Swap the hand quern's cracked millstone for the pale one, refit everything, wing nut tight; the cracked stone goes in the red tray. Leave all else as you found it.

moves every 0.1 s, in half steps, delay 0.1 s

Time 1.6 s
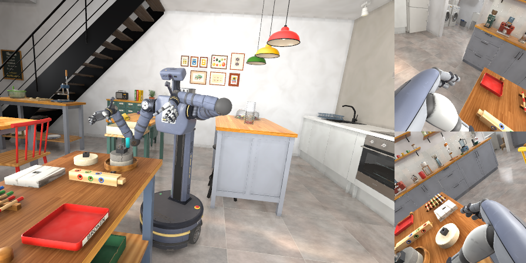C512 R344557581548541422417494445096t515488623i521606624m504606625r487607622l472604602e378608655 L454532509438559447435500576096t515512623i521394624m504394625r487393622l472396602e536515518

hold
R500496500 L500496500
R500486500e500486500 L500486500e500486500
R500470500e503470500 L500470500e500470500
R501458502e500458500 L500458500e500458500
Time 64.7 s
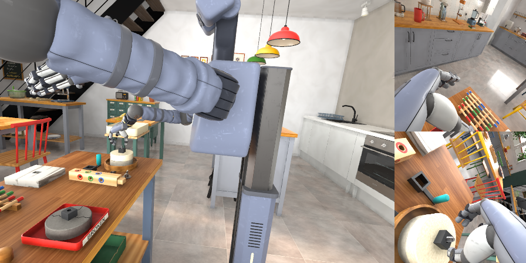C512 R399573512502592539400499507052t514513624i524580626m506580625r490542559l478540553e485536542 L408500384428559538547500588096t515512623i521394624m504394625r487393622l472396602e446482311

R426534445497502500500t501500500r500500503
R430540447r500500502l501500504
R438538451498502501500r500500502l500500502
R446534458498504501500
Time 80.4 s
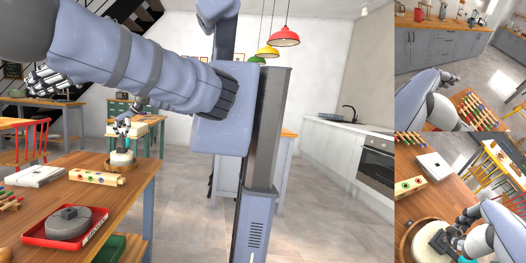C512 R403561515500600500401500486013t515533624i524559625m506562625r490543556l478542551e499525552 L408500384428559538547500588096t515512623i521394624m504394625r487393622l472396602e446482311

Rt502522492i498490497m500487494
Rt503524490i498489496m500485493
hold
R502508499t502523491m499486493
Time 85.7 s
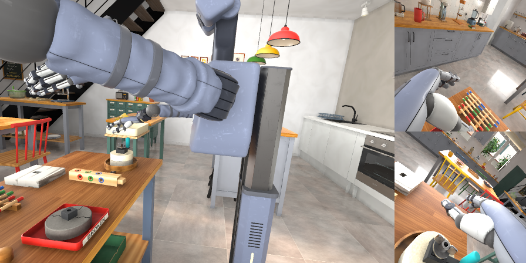C512 R402564515467594504407467512041t571583589i527638603m505639615r483609620l467577605e510526554 L408500384429559538547500588096t515512623i521394624m504394625r487393622l472396602e446482311

Rt494510491i499499501m500502498r500514489l494525485
Rt497495504i493477519m499479512r501494504l498505496
Rt494478513i490445529m499433515r503451516l503480512
Rt482465513i493421522m501405482r506412494l513439509
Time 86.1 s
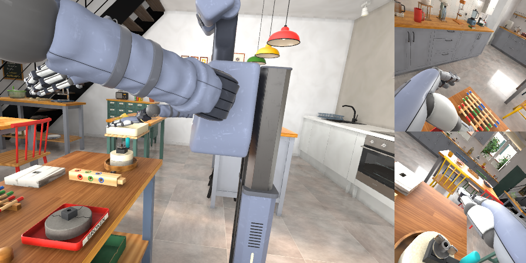C512 R402564515467594504407467512018t559599578i522629611m504634617r483632608l457618590e510526554 L408500384429559538547500588096t515512623i521394624m504394625r487393622l472396602e446482311

Rt471456503i498429507m502423457r506418461l519426483
Rt472463495i500458497m503464456r504454447l515445461
Rt481477495r502488465
Rt491490497i500495499m500498493l504497484
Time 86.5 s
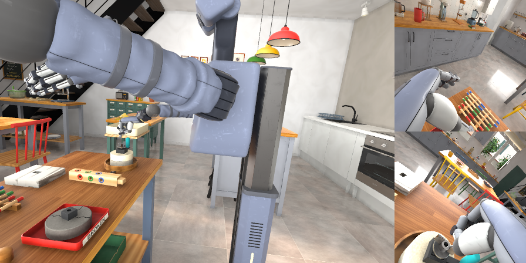C512 R402564515467594504407467513000t530552584i517551625m506544581r490541573l477540572e510526554 L408500384429559538547500588096t515512623i521394624m504394625r487393622l472396602e446482311

Rt496497498i500498500m500500495l501499494
R504506495t498497498i500498499r500500499l500500495
R515518486m500500498
R520530480t498499499
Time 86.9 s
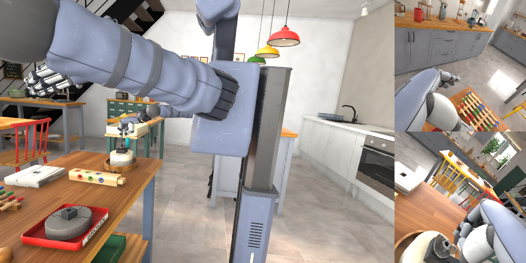C512 R403565514467594504407467512000t523545581i517548624m506544575r490540567l478538561e510526554 L408500384429559538547500588096t515512623i521394624m504394625r487393622l472396602e446482311

R517536482i500498500
R512538489i500497499e504512495
R505536494i500498500e502510496
R492526496i500501500
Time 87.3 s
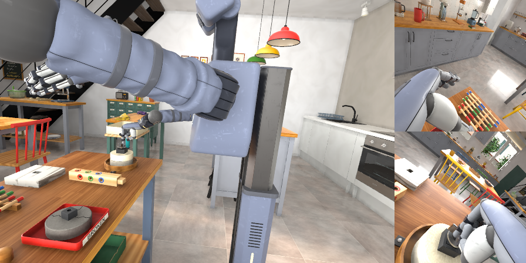C512 R406572511467594504407467512000t521544581i517546624m506543575r490540566l478538559e511529553 L408500384428559538547500588096t515512623i521394624m504394625r487393622l472396602e446482311

R477512492
R460502497
R451500515502496499500
R461498537500492500500i499505502
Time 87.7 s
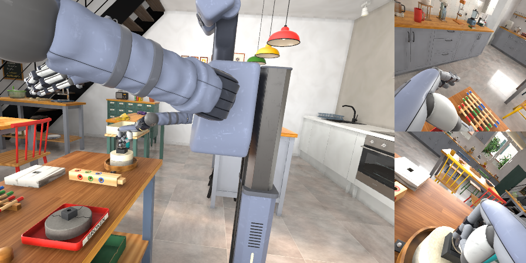C512 R400575511467594504406467512000t521544580i518544623m506543575r490540566l478538559e508533551 L408500384428559538547500588096t515512623i521394624m504394625r487393622l472396602e446482311

R485498556500490500500
R521500557500490500500i499503501
R552500539500492500500i499503501
R562500506500492500500
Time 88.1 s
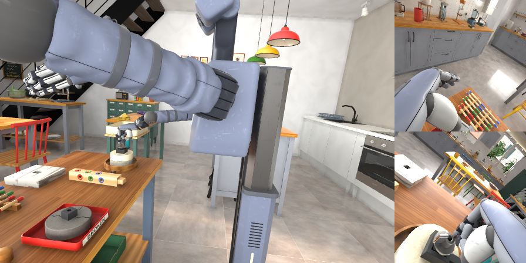C512 R400575520467595502406467505000t521544581i517548625m506543575r490540566l478538559e509528553 L407500384429559538547500588096t515512623i521394624m504394625r487393622l472396602e446482311

R554500469500490500500
R526502445500490500500
R493502438500490500500
R462500453500490500500i500497499
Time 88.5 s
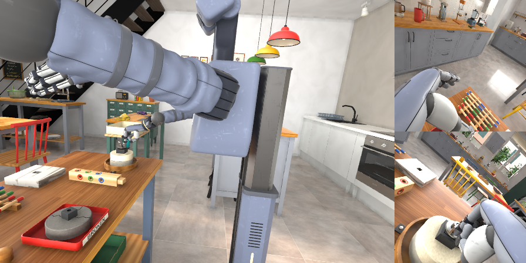C512 R408575514467594500406467499000t521544581i517550625m506543575r490540566l478538559e516522556 L408500384428559538547500588096t515512623i521394624m504394625r487393622l472396602e446482311

R441500482500490500500
R442502516500490500500
R459502546500490500500i500502501
R493500560500492500500
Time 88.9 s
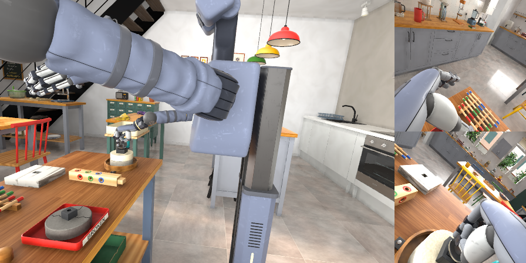C512 R397576512467595498406467492000t521544581i518545624m506543575r490540566l478538559e507529553 L407500384429559538547500588096t515512623i521394624m504394625r487393622l472396602e446482311

R529498558498492501500i500502501
R551500534498492501500i499502501
R563502500500492500500
R550502467502490499500
